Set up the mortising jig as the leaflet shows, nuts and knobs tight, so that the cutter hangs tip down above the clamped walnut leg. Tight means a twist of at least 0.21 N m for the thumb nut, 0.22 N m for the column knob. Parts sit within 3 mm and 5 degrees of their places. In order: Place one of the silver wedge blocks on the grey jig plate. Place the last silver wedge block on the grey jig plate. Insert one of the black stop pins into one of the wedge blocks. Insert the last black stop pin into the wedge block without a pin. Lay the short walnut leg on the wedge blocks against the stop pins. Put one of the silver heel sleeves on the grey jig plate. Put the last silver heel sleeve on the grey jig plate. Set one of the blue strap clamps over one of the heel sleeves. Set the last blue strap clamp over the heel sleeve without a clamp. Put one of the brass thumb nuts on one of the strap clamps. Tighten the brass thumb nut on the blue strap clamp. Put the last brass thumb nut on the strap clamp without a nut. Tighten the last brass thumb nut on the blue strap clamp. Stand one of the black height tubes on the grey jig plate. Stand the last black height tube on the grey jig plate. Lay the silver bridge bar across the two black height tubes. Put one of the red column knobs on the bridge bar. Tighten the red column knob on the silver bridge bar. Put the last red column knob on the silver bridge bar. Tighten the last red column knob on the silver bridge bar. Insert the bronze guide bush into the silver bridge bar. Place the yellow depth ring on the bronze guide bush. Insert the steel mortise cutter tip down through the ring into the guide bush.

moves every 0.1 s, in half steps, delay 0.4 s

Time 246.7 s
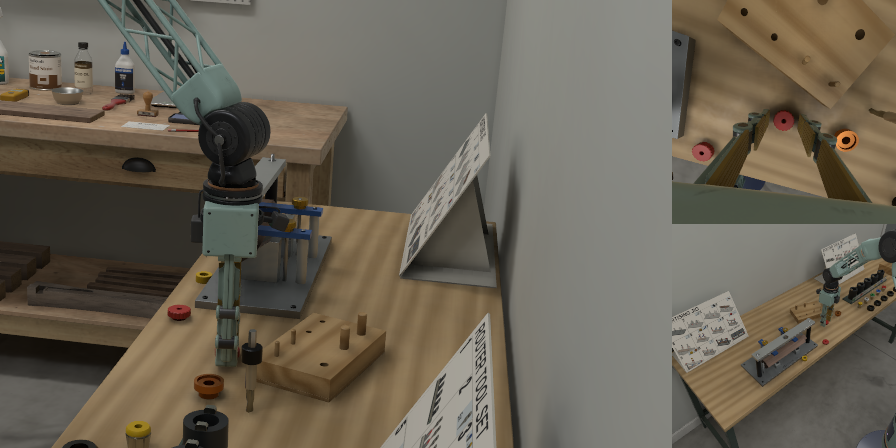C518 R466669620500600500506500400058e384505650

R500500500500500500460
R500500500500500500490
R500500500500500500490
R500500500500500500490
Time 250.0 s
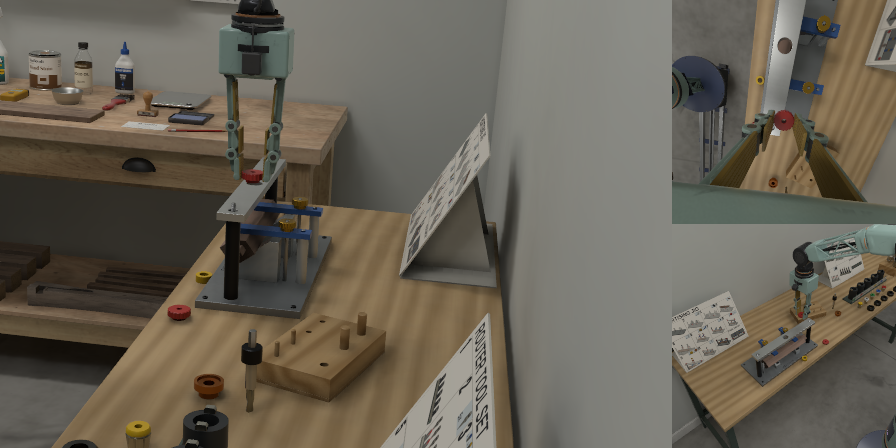C518 R469613685501600498600499492038e359484687

R505494612503432500500
R507496610504432501500
R505496612504432501500
R507496610503432500500
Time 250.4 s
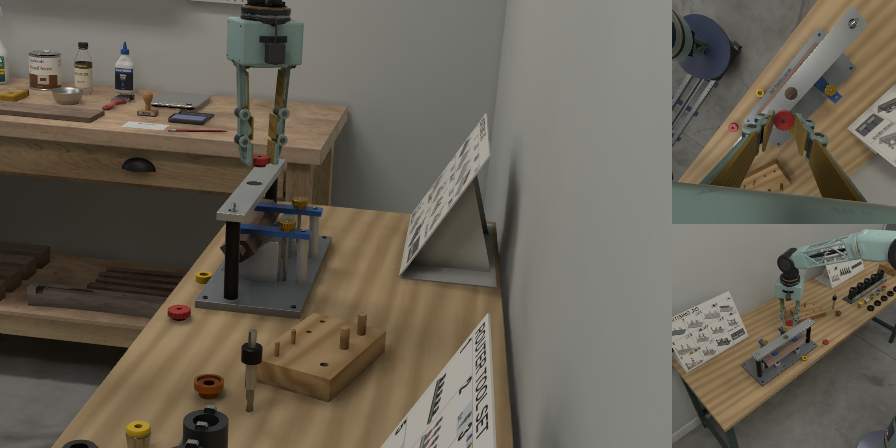C518 R471612712500600498587501550038e361486697

R505496609503432500500
R506498602503438500500
R505498590503444500500
R503500574504454501500
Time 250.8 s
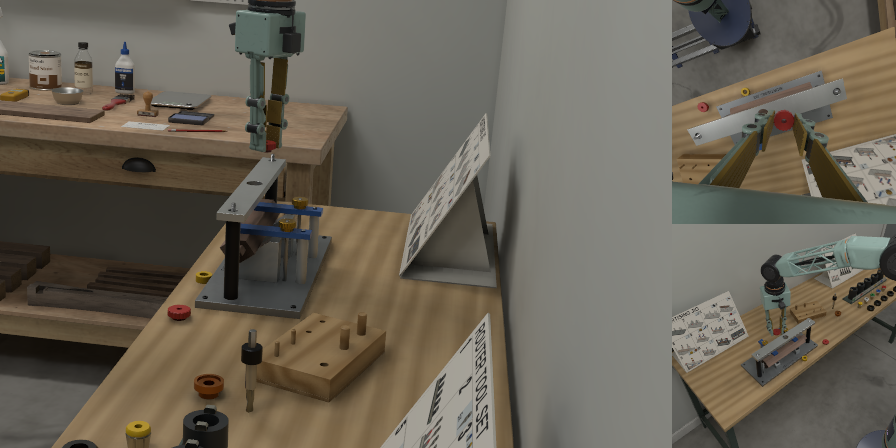C518 R472611737500600499550501587038e364489708

R503506555504466501500
R504522529503480500500
R502530513
R502528501
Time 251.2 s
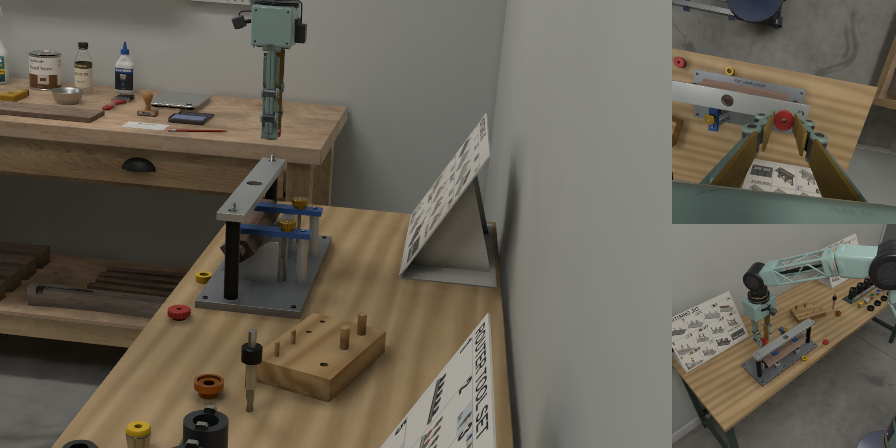C518 R473610759500600498503502600038e367493719

R500516500503500500500
R498506499
hold
R500500500
